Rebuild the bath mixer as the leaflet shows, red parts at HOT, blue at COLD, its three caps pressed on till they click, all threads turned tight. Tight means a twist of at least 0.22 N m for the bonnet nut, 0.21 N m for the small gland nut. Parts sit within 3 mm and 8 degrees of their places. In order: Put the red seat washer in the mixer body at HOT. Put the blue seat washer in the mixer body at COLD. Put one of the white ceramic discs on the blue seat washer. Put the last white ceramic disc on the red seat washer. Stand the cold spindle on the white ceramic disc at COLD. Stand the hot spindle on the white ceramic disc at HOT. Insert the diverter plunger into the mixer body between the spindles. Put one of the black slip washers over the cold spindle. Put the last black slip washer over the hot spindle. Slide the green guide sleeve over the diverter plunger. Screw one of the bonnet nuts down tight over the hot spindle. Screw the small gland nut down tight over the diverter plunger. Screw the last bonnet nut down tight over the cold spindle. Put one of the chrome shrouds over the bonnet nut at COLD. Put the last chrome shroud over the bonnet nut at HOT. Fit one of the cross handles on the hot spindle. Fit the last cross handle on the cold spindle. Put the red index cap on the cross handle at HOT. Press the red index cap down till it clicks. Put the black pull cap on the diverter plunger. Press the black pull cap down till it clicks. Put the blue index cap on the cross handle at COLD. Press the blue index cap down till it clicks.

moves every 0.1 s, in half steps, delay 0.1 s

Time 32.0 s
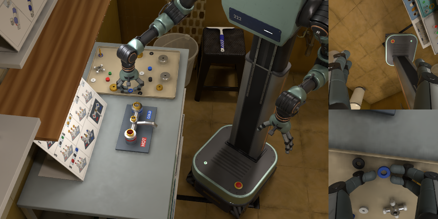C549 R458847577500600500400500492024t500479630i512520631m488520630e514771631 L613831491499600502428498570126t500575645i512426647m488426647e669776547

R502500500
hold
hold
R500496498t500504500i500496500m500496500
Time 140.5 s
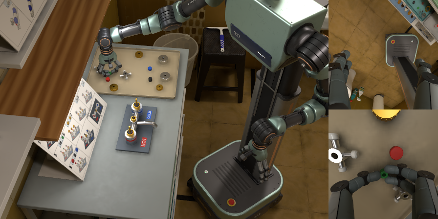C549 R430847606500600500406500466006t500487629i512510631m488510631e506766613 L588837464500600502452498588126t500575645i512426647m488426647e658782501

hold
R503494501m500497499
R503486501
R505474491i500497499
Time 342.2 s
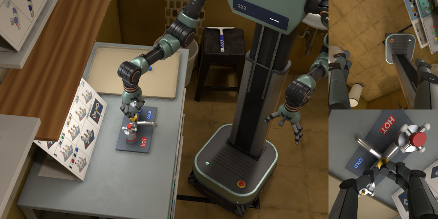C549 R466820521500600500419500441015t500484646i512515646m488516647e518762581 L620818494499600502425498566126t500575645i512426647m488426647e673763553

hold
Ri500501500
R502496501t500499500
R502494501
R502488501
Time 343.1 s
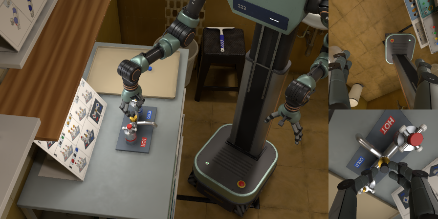C549 R466817521500600500419500441020t500481646i512518647m488518647e517762581 L620818494499600502425498566126t500575645i512426647m488426647e673763553

hold
hold
hold
Rt500506500i500495500m500494500
hold
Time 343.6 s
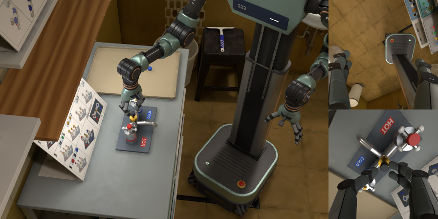C549 R466816520500600500419500441020t500481646i512518647m488518647e517762581 L620818494499600502425498566126t500575645i512426647m488426647e673763553

Rt500506500i500495500m500494500
Rt500506500i500495500m500494500
Rt500506500i500495500m500494500
Rt500506500i500495500m500494500
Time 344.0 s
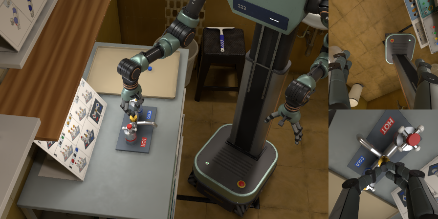C549 R466816521500600500419500441003t500490646i512511647m488510647e517762581 L620818494499600502425498566126t500575645i512426647m488426647e673763553

Rt500505500i500495500m500494500
Ri500495500
Rt500503498i500497499m500497498
Rt500508496i500494497m500493496
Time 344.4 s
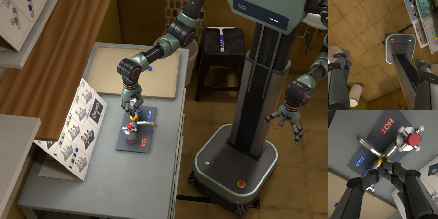C549 R466816521500600500419500441000t500495646i512506647m488505647e517762581 L620818494499600502425498566126t500575645i512426647m488426647e673763553

R501500503t500513493i500490495m500489495
Rt500519489i500485493m500484492
R502502501t500512494i500491496m500489496
R502504501t500505498i500497499m500495498
R502508501t500500501i500501501m500499500
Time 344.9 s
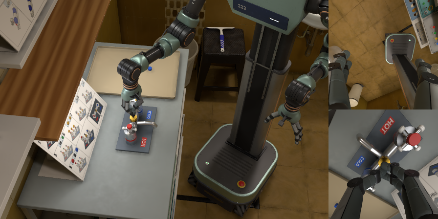C549 R466817521500600500419500441000t500498644i512503645m488502646e517762581 L620818494499600502425498566126t500575645i512426647m488426647e673763553

R501512503t500503499i500499500m500497499
R501516503t500510495i500493497m500492497
R501520503t500515491i500489494m500488494
R501524503t500516491i500488494m500487494
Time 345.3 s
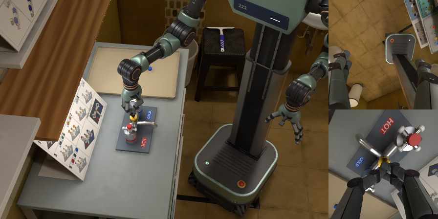C549 R466817520500600499419499441000t500497644i512504646m488502646e517762581 L620818494499600502425498566126t500575645i512426647m488426647e673763552

R501526503t500518489i500487493m500485492
R503530503t500520488i500485493m500484492
R503534503t500519488
R503534503i500486493
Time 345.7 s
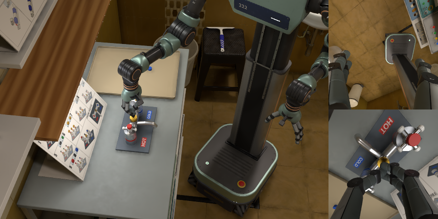C549 R465818520499600499419498441000t500499643i512502645m488501645e517762581 L621818494499600502425498566126t500575645i512426647m488426647e673763552

hold
hold
R503512503t500515491i500489494m500488494
R504490506t500502497i500500498m500500498
R504476508t500486502i500512502m500513502
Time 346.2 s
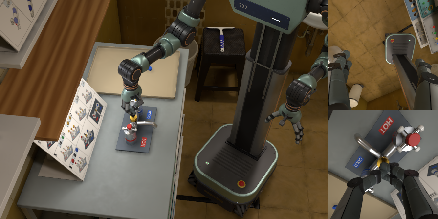C549 R465818520499600499419499441000t500499643i512502644m488501645e517762581 L620819494499600502425498566126t500575645i512426647m488426647e673763553

R505464512t500481503i500516502m500517502
R511468539
R514478568502498501500
R516494587m500503500
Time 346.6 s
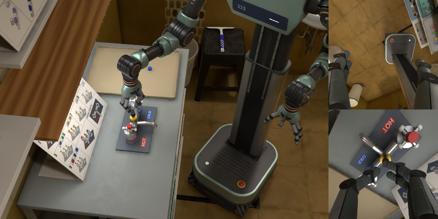C549 R467812526500600500419500441018t500482645i512517646m488517647e517764589 L620818494499600502425498566126t500575645i512426647m488426647e673763553

R515506597500496500500t500499500
R516514602
R517518604500496500500
R518522602500496500500
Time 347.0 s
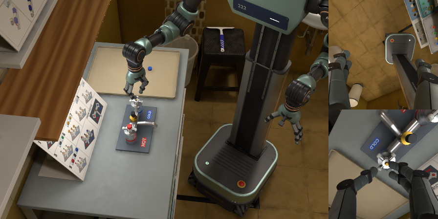C549 R469813544499600500421500439022t500480646i512519646m488519647e517765607 L620818494499600502425498566126t500575645i512426647m488426647e673763553

R520524603501496498500
R518524602501496498500
R518524602500496500500
R516526600500496500500
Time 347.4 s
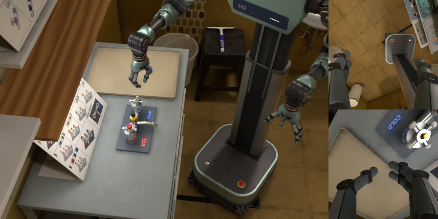C549 R473818566500600501423500437022t500480646i512519646m488519647e515757633 L620818494499600502425498566126t500575645i512426647m488426647e673763552

R518528600500496500500
R518530600500496500500
R517530598498496499500
R517530598501496498500
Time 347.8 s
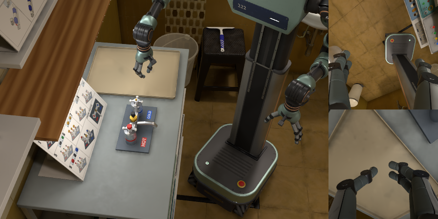C549 R477825591499600500425500434022t500480646i512519646m488519647e509733658 L620818494499600502425498566126t500575645i512426647m488426647e673763552

R518532596500496500500
R514530582500496500500
R512526569500496500500
R508522547500496500500
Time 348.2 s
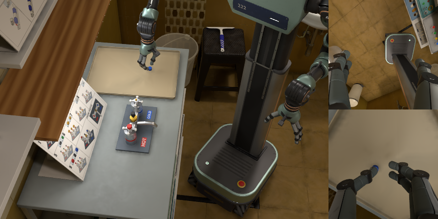C549 R480832608500600500427500432022t500480646i512519646m488519647e505721662 L620818494499600502425498566126t500575645i512426647m488426647e673763552

R507518530
hold
R503502503
hold
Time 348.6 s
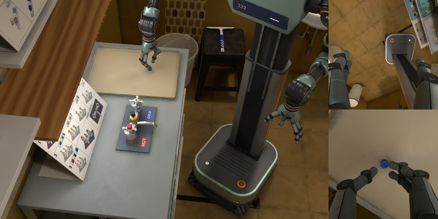C549 R481836616500600500428500431022t500480646i512519646m488519647e506719664 L620818494499600502425498566126t500575645i512426647m488426647e673763552

hold
hold
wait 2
R503498497
hold
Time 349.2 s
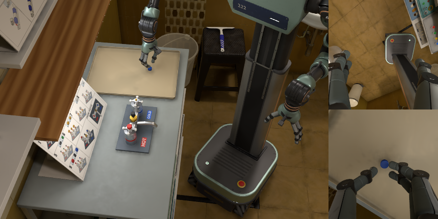C549 R481836616500600500428500431022t500480646i512519646m488519647e506719664 L620818494499600502425498566126t500575645i512426647m488426647e673763552

R501498498
hold
hold
R502510501
R502524501
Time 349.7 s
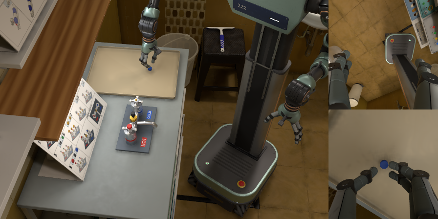C549 R481837615500600500428500431022t500480646i512519646m488519647e508721664 L620818494499600502425498566126t500575645i512426647m488426647e673763552

R502530501
R500528500
R500520500
R503510499
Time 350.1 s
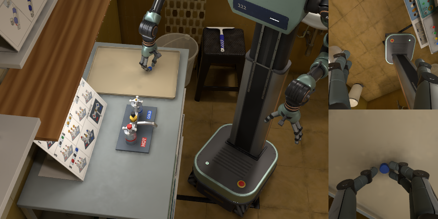C549 R481842615500600500428500431022t500480646i512519646m488519647e514729663 L620818494499600502425498566126t500575645i512426647m488426647e673763552

R503504499
hold
hold
Rt500504500i500496500m500496500
Rt500505500i500495500m500495500
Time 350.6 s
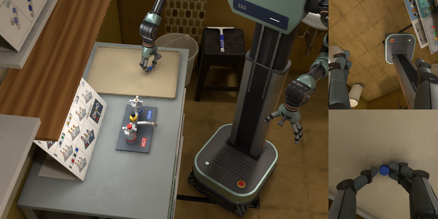C549 R481843615500600500428500431022t500480646i512519646m488519647e516732663 L620818494499600502425498566126t500575645i512426647m488426647e673763552

Rt500505500m500495500
Rt500505500i500495500m500495500
Rt500501500i500495500m500499500
Rt500504498i500498499m500497499
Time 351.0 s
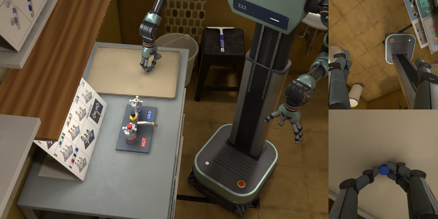C549 R481843615500600500428500431014t500484646i512514647m488515647e515732663 L620818494499600502425498566126t500575645i512426647m488426647e673763552

Rt500508497i500496498m500495498
Rt500511495i500494497m500492497
Rt500510496
Rt500510496i500493497m500492497
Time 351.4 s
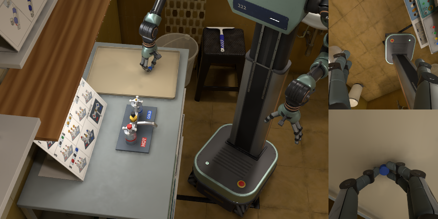C549 R481843615500600500428500431012t500485645i512514646m488514647e515732663 L620818494499600502425498566126t500575645i512426647m488426647e673763552

hold
hold
R500490500
R501480498
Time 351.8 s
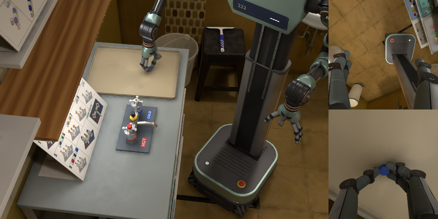C549 R481843615500600500428500431011t500485645i512513646m488514647e515732663 L620818494499600502425498566126t500575645i512426647m488426647e673763552

R499464489
R497450478
R493444449
R491446424500502500500
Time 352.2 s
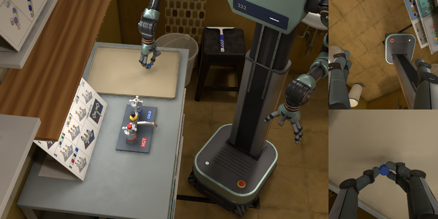C549 R480835612500600500428500431011t500485645i512513646m488514647e508723663 L620818494499600502425498566126t500575645i512426647m488426647e673763552

R488450408500504500500
R486458405500504500500
R485464403500504500500
R486468405500506500500
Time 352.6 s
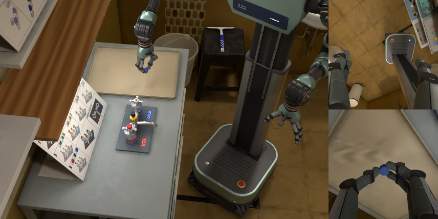C549 R477825592500600500426500433011t500485645i512513646m488514647e507731658 L620818494499600502425498566126t500575645i512426647m488426647e673763552

R485470403500506500500
R486472401500504500500
R487474401500504500500
R486474401499506502500
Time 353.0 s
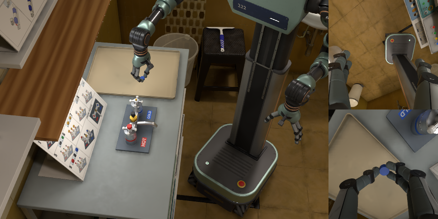C549 R473819571501600500424500435011t500485645i512513646m488514647e513751642 L620818494499600502425498566126t500575645i512426647m488426647e673763553

R486476401499506502500
R487480403500506500500
R488484414500504500500
R489490429499504502500
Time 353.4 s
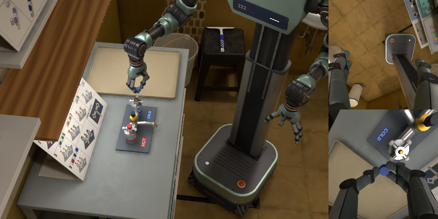C549 R470815550501600500421501439011t500485645i512513646m488514647e516763616 L620818494499600502425498566126t500575645i512426647m488426647e673763553

R491496449499504502500
R497502470500504500500
R500502487
R501500498499500502500
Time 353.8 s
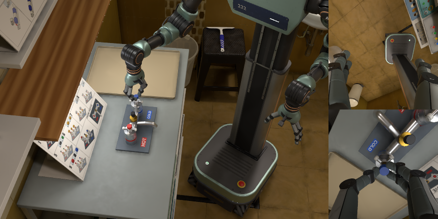C549 R468815539501600500419501441011t500485645i512513646m488514647e517765602 L620818494499600502425498566126t500575645i512426647m488426647e673763553

hold
hold
Rt500509497i500493498m500491497
hold
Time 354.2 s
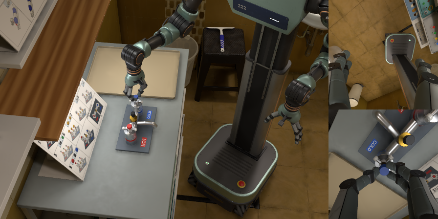C549 R468815539500600500419500441011t500485645i512513646m488514647e518765601 L620818494499600502425498566126t500575645i512426647m488426647e673763553

R501498503
hold
hold
hold
R501500503
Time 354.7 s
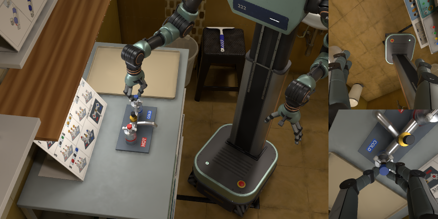C549 R468815540500600500419500441012t500485645i512513646m488514647e517765601 L620818494499600502425498566126t500575645i512426647m488426647e673763553

R501502503
R501506504
R501508504
R501508503
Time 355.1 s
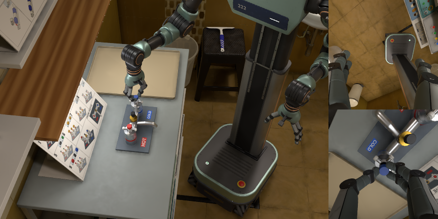C549 R468816540500600500419500441012t500485645i512513646m488514647e518765602 L620818494499600502425498566126t500575645i512426647m488426647e673763553

R502506501
R502506501
R502508501
hold
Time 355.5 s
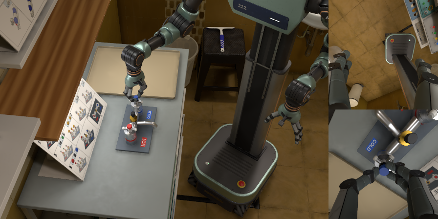C549 R468817540500600500419500441011t500485645i512512646m488514647e518765602 L620818494499600502425498566126t500575645i512426647m488426647e673763552

hold
R502500501
R502494501
R502492501
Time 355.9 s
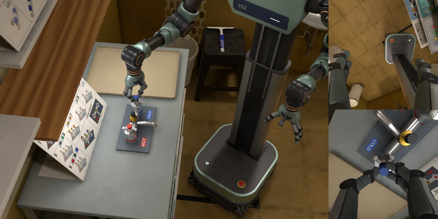C549 R468817540500600500419500441011t500485645i512512646m488514647e518765602 L620818494499600502425498566126t500575645i512426647m488426647e673763552

R502490501
hold
hold
hold
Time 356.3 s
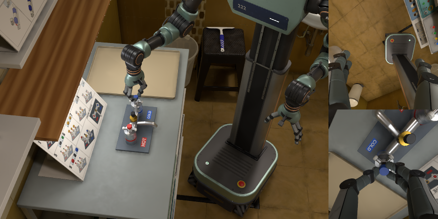C549 R468815540500600500419500441011t500485645i512513646m488514647e517765602 L620818494499600502425498566126t500575645i512426647m488426647e673763553

hold
R500500500
R501502498
R502506501
R502508501
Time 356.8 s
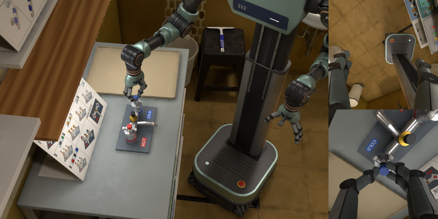C549 R468816540500600500419500441011t500485645i512513646m488514647e517765601 L620818494499600502425498566126t500575645i512426647m488426647e673763552

R502506501
R502504501
hold
hold
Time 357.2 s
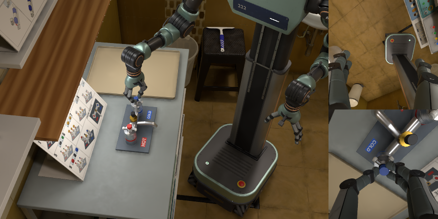C549 R468818540500600500419500441011t500485645i512513646m488514647e518765601 L620818494499600502425498566126t500575645i512426647m488426647e673763553

R501498503
hold
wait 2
Rt500505498i500497499m500496498
Rt500499500i500499500m500499500
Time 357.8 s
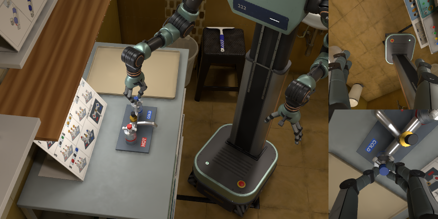C549 R468818540500600500419500441011t500485645i512513646m488514647e518765601 L620818494499600502425498566126t500575645i512426647m488426647e673763553

Rt500498500i500501500m500501500
Rt500497500i500503500m500503500
Rt500497500i500504500m500504500
Rm500504500
